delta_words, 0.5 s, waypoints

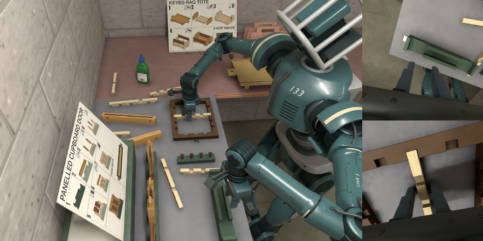R 42 1006 1077, 0 100 0, -9 0 100, 32. L 154 811 507, 0 100 0, -25 0 97, 32. Base. Camera 1871, 0 69 72, 100 -1 0

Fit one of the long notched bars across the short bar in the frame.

R left 7 up 22 away 11 tipaway 0 L right 0
